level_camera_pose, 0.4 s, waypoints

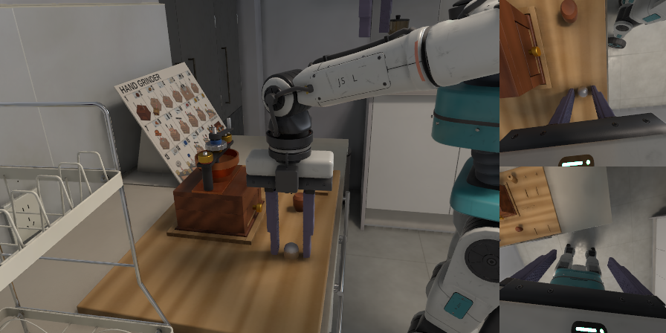R 302 67 1003, 0 100 0, 58 0 81, 128. L 50 375 553, 0 100 0, 98 0 -22, 42. Base. Camera 415, -2 38 93, 100 5 0
R576517501500600500558500581128 L512594388500600500598500478042 B500500500

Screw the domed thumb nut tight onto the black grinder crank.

L513594388500600500598500478002
